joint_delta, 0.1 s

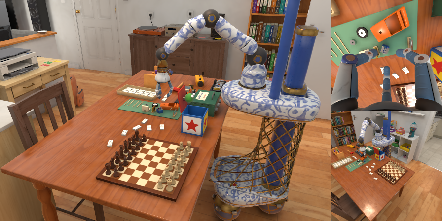R joints -9 48 13 86 -15 48 -107, 569 164 127, 1 -1 -100, -71 71 -2, 49, tips 0 -33 147, 28 16 147, -28 16 147. Torso joints 556. Base. Camera 59 1514 760, 30 -84 -46, -94 -34 0

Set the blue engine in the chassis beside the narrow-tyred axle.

R491557500460500481478501t500500500i500500500m500500500
